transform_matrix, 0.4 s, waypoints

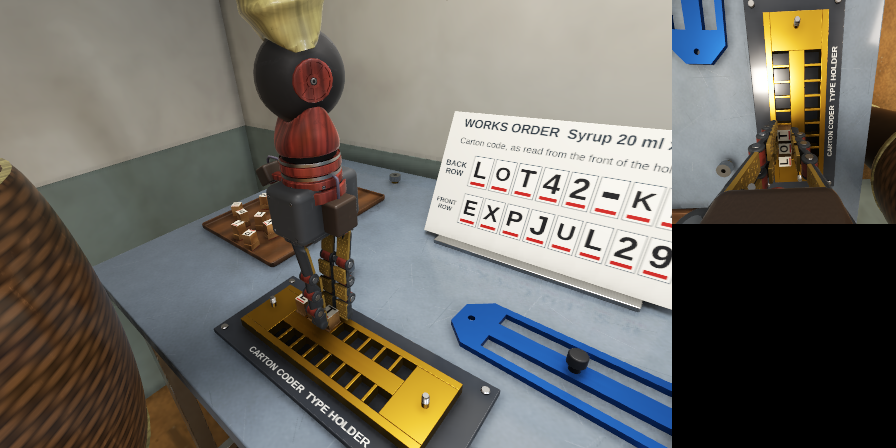R 301 -297 50, 0 1 -100, -91 40 0, 19. Base. Camera -24 -451 370, 81 33 -49, 32 -94 -9
matrix: -0.404 -0.915 -0.002 0.301 -0.915 0.404 0.008 -0.297 -0.006 0.005 -1.000 0.050; gripper: 0.019
base: 0.000 0.000 0.000

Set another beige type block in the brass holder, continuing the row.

matrix: -0.403 -0.915 0.000 0.302 -0.915 0.403 0.006 -0.296 -0.005 0.002 -1.000 0.054; gripper: 0.030
